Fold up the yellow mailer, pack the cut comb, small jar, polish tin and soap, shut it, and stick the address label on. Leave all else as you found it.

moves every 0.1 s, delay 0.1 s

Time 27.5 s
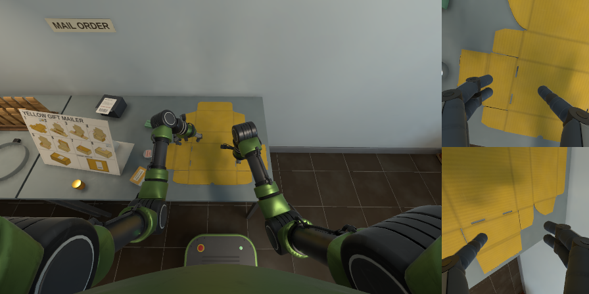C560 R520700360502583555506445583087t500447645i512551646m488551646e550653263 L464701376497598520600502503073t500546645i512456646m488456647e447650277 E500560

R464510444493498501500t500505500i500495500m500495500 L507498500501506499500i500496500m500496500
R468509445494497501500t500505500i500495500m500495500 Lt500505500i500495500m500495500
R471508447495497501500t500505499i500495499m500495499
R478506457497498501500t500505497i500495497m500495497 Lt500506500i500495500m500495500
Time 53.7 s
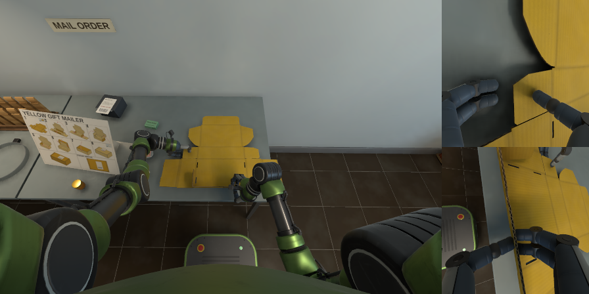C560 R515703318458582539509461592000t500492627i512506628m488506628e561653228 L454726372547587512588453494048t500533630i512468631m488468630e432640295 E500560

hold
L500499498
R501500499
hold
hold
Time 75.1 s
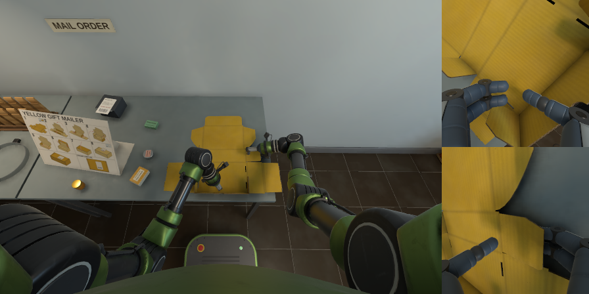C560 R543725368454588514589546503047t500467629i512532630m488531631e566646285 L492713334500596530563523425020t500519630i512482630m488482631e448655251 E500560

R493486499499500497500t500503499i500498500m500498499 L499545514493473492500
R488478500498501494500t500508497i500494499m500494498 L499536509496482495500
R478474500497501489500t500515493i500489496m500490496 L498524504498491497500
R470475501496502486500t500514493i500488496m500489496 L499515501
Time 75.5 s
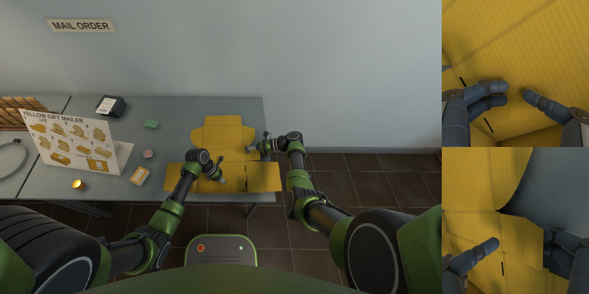C560 R541721368458590513591542502039t500472628i512529630m488528630e563648281 L493728338500598521584511447019t500518629i512482630m488482631e450655256 E500560

R463482501495502484500t500511494i500490496m500491497 Lt500502501
R460491502495502484500t500505499i500493499m500493499
R459502502495501486500t500503502i500494500m500494500 Lt500504503
R461511502497500490500t500501504i500497502m500496501 Lt500504504
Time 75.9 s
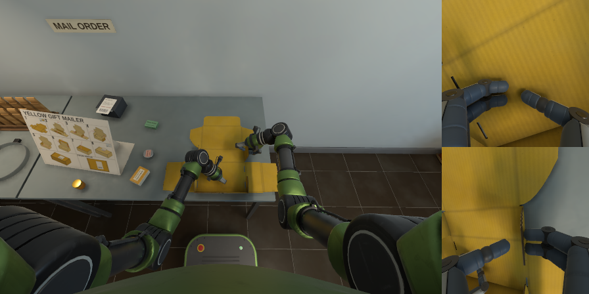C560 R529716369476597508597525498016t500485622i512518626m488518627e556649281 L493730340501598521585510448018t500517627i512482630m488482630e450654258 E500560

R466520501498500494500m500497501 Lt500505504
R471525501t500493506i500505504m500505504 Lt500505505
R479525500m500506504
R485521500t500494503i500504502m500507504 Lt500506506m500499501
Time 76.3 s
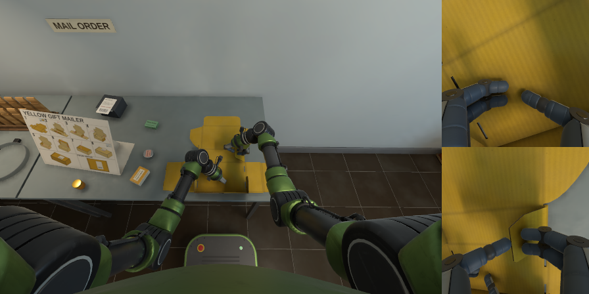C560 R518722370483598505599517497018t500483628i512518630m488517629e552647284 L493730340501598520585510448018t500517627i512482630m488482630e450654258 E500560

R493514499m500505503
R497506500 Lt500507507
Rm500502501 Lt500508506
Lt500508506
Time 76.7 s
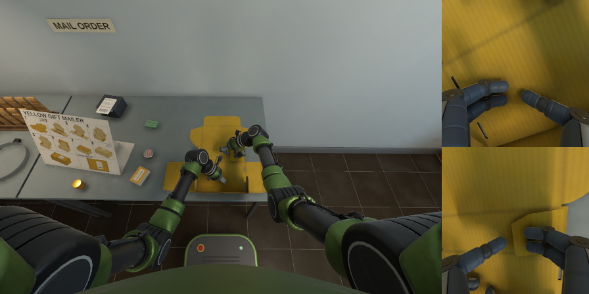C560 R515727370483598505598517497025t500479629i512520631m488522632e552647286 L493730340501598520585510448018t500517628i512482630m488482631e450654258 E500560

Rm500502500 Lt500509507
R500499500t500498500i500502500m500503500
R501494500 Lt500510507
R503488500500499500500i500501500m500502500
R507482500 Lt500510507
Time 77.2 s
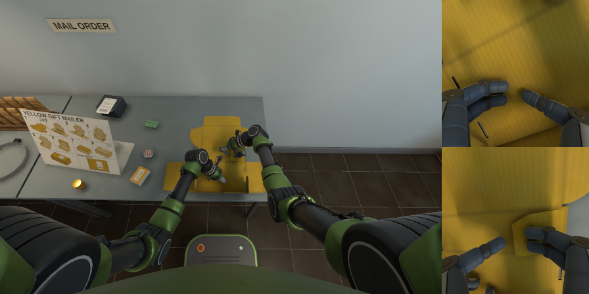C560 R515726370483598506598517498029t500477629i512522631m488524631e552647285 L493729340502598520585509448018t500517629i512482630m488482631e450654258 E500560

R511478501500498500500 Lt500511507
R515480501m500499500
R516483500t500502500i500498500m500497500 Lt500512507
R514489499500500499500t500503499i500497499m500497499
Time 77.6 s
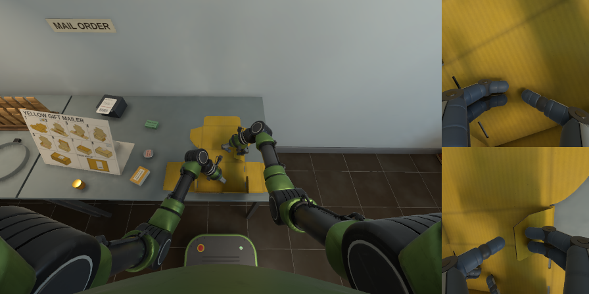C560 R519719370483598505599517499029t500477629i512522631m488524631e554648283 L493729340502598520585509448019t500517629i512482630m488482631e450654258 E500560

R511493499500500497500t500504498i500496498m500497498
R508498499499500491500t500505498i500496498m500496498 Lt500512507
R507501499498500485500 Lt500513507
R506502498498500481500t500504499i500497500m500497500
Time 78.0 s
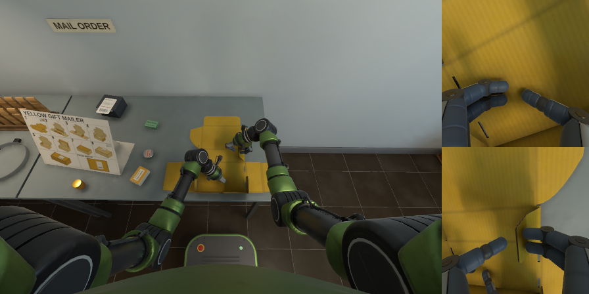C560 R523717370487599505599513499022t500481628i512518629m488521630e554648283 L493729340502598520585509448019t500518629i512482630m488482631e450654258 E500560

R507502498498501479500t500504499i500497500m500497500
R507502497498501478500t500504499i500496500m500496500 Lt500514507
R507502498498501477500t500504499i500496499m500496499
R508502498498500479500t500504499i500495499m500496499 L500509498
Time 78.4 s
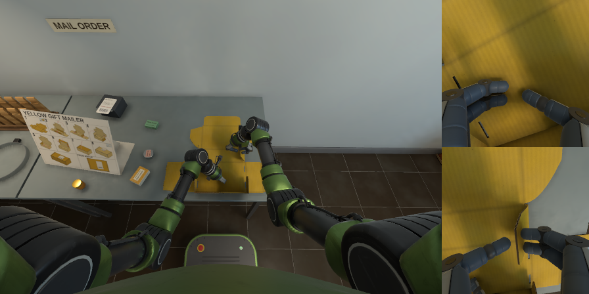C560 R526718369511599502599489499014t500485627i512515629m488517629e551647283 L493729340502598520585509448019t500518629i512482630m488482631e450654258 E500560

R508502498498500483500t500504499i500495499m500496499
R510501498499500494500t500504499i500495499m500496499 Lt500514507
R510500499499500505500t500499503i500500502m500499502
R512499499499500515500t500500504i500498503m500498503
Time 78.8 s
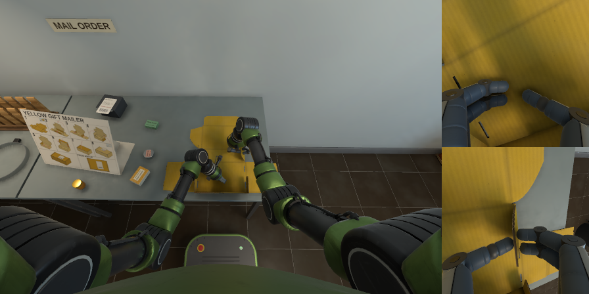C560 R530718368530595500595470499003t500490626i512509628m488512628e549647285 L493729340502598520585509448020t500518629i512482630m488482631e450654258 E500560

R512498500500500519500t500496503i500503502m500497502 L500508498501501502500
R511498500500500519500m500496501 L500501495502504503500t500515507
R509499499500500517500m500495500 L499491492504509504500
R505499499500500511500m500495500 L498474486506518506500
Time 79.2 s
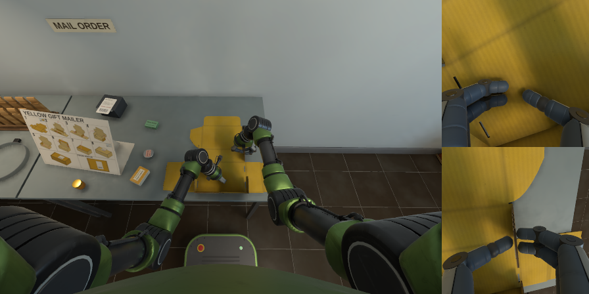C560 R532718368512599500599488499006t500487629i512511630m488510631e553648283 L493729340501598521584510447021t500519630i512482630m488482631e450655258 E500560

R503499499t500507496i500495498m500496497 L497457481508526508500t500509504
Rt500515490i500488494m500491493 L497445477510531509500t500495498
Rt500499501i500496501m500499500 L496445475510533508500t500505500m500501499
Ri500500502m500501501 L495458471509535503500t500495498i500505498m500506497
